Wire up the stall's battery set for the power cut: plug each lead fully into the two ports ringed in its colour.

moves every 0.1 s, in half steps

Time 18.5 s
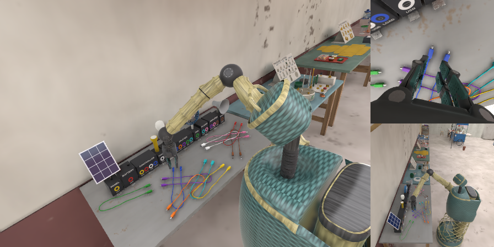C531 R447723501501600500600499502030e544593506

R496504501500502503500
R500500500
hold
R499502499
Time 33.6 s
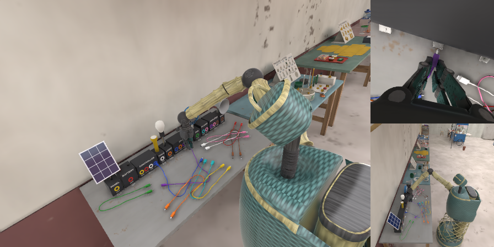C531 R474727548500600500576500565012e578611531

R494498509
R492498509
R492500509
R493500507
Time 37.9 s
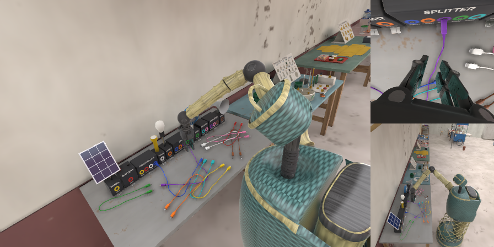C531 R475718531499600500596500527030e578598524

R511500409499574499500e473440453
R512504411499574499500e467442448
R514508409500574500500e461440442
R515516405500572500500e453444437
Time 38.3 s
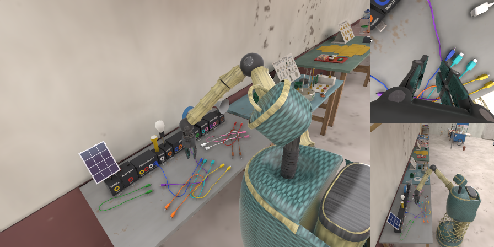C531 R478720511500600500596500472030e571585512

R515520408500562500500e447450437
R511522429499540499500e457470452
R507518453499520499500e472486472
R504510479499508499500
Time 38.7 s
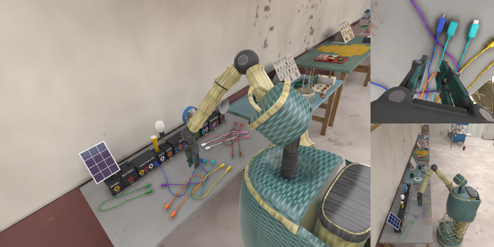C531 R481724498500600500585500447030e561577501

hold
hold
hold
hold
R497506500501500501488
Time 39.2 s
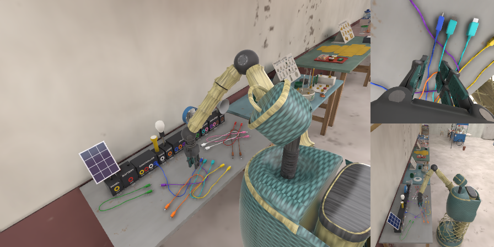C531 R481724498501600500585499447030e561577501

R496516501
R494524500
R494528500
R496528501
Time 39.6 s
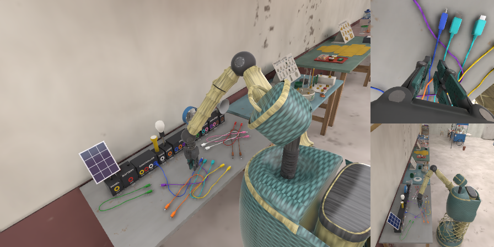C531 R480729498500600500585500447018e557579501

R499526501
R499524501e489516511
R499520499e492514511
R500516500499500501500e493508504
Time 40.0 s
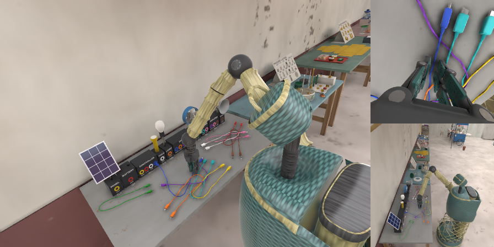C531 R479734498500600500585500447018e554582502

R500510500e494504500
Re497502500
hold
hold
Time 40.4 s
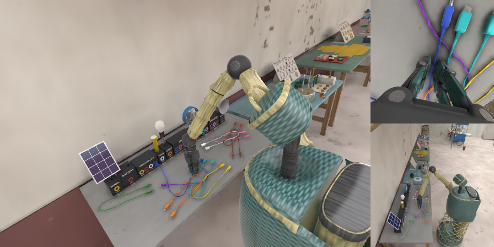C531 R479736498500600500585500447018e553583502

R501500499500500500482
R500500497
R496492493
R491484486
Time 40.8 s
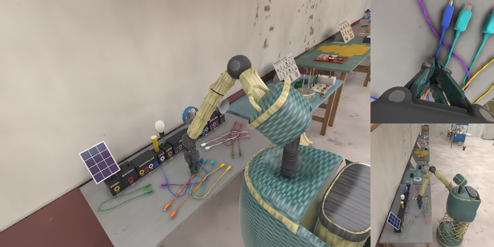C531 R479735497500600500585500447003e553582502

R486484477
R481490470
R479498468e476498485
R480506469e474504486
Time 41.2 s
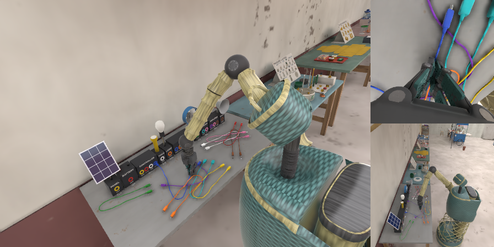C531 R475733491500600500585500447003e550580498

R486512475e474506489
R490516482e479508493
R493510490e486506497
R497504497500500500500e494504500
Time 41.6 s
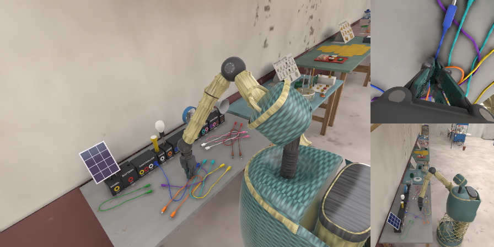C531 R473736487500600500585500447003e545582496

hold
hold
hold
R500500500500500500515
R500498500
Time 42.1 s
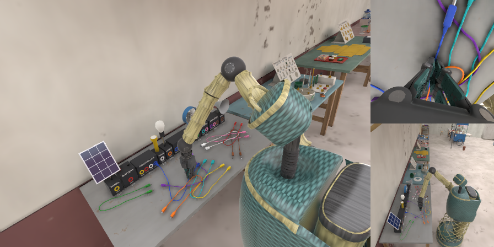C531 R473736487500600500585500447005e545582496

R500492500
R503484500501500499512
R504470504
R506462508e534484505
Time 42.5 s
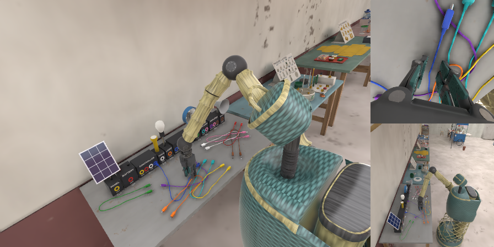C531 R473732488500600500585500447031e547579495

R513464518500498500500
R519470530500496500500
R527478544500494500500
R536486555500492500500e558506535
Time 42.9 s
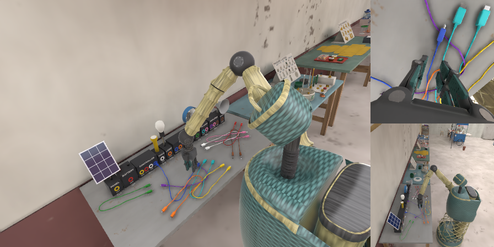C531 R476726493500600500586500449030e557577499

R537492556500494500500
R530496546500496500500
R516498524
hold
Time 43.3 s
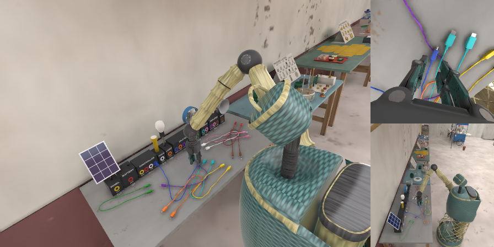C531 R484724504500600500588500453031e566579505

hold
R500512506503504497500
R501524510507508496500
R501532507508508494500e457502483
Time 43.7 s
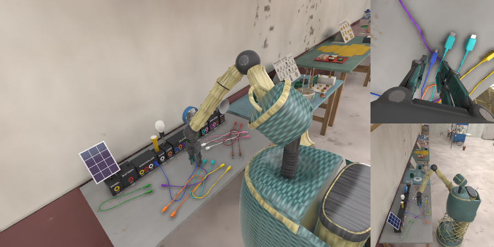C531 R484727505502600502587500450031e562578503

R501534504507506496500
R503532503
R500526500
R500514497
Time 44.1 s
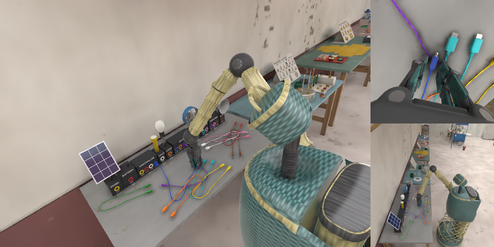C531 R484734506504600505585500448030e555580501

hold
hold
R500500500500500500469
hold
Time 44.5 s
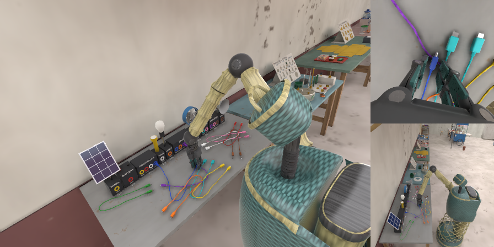C531 R484734506504600505585500448030e555581501

hold
hold
hold
hold
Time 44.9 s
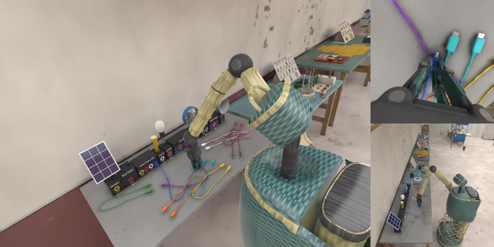C531 R484734506504600505585500448012e555581501

R500488500
R500474500
R500462500e525484497
R500460500e527484498
